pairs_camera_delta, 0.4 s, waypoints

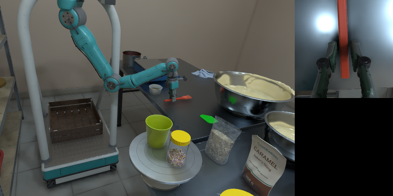R 165 2 1314, 7 87 50, 44 42 -80, 22. Camera 608, 10 -89 -45

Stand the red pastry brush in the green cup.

position x=+5 y=-77 z=-80 rotation rx=-9.7 ry=-9.7 rz=-19.3 grip=-22
